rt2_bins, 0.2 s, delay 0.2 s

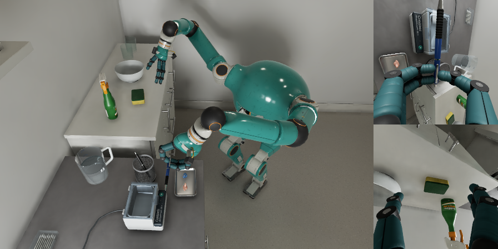R 455 -422 928, 44 -12 -89, 27 96 0, 126, tips 0 -75 146, 12 74 147, -12 74 147. L 763 73 929, 46 -36 -81, 54 -61 58, 3, tips 0 11 128, 12 -9 130, -12 -9 130. Camera 1052 478 1570, -49 -54 -68, -73 68 0

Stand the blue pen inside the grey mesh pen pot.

0 128 128 128 128 128 128 0 128 128 128 128 128 128 128 128 128 137 110 135 89 144 156 255 128 128 128 128 128 128 128 128 128
